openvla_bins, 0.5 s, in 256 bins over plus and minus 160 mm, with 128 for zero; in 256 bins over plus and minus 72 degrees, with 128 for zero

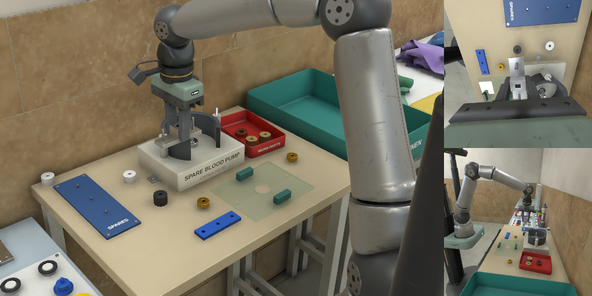R -90 -34 1123, -1 86 51, -67 -39 63, 30. Camera 710, 1 -86 -52

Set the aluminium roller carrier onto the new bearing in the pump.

141 83 199 128 128 128 0
